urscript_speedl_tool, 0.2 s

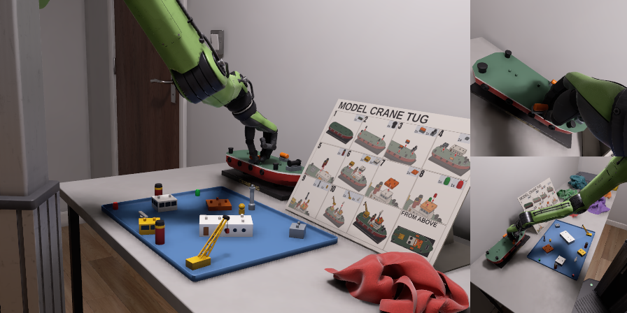R 72 309 1381, 0 100 0, 84 -1 54, 3, tips 14 38 123, 24 61 125, 6 52 124, -10 40 64. Base. Camera 397, 1 22 98, 100 -2 0

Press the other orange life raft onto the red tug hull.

speedl(in_tool([0.000, 0.000, 0.000, 0.00, 0.00, 0.00]), a=5)
rq_move(255)
set_thumb([-0.001, 0.008, -0.001])
set_index([-0.003, -0.014, -0.006])
set_middle([0.000, -0.006, 0.002])
set_ring([0.000, 0.000, 0.000])
set_base([0.000, 0.000, 0.00])
